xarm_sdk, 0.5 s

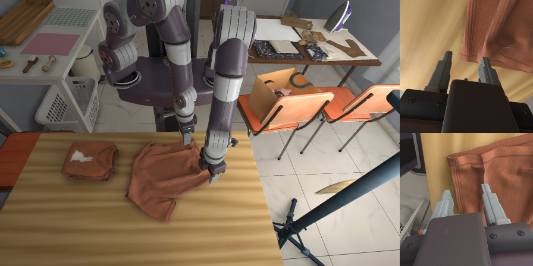R 237 45 852, -1 2 -100, 96 28 -1, 48. L 406 133 843, 0 0 -100, -93 -38 0, 45. Base. Camera 759 20 1528, -62 11 -78, 7 99 8
right.set_servo_cartesian([237.2, 45.4, 852.3, -179.5, -1.1, 106.3])
right.set_gripper_position(436)
left.set_servo_cartesian([406.0, 133.5, 842.8, 179.9, 0.1, -67.7])
left.set_gripper_position(411)
base.move(0.0, 0.0, 0.0)

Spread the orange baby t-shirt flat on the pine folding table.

right.set_servo_cartesian([234.2, 57.7, 855.1, -179.9, -0.4, 105.6])
left.set_servo_cartesian([405.7, 133.4, 842.8, 179.9, 0.0, -67.7])
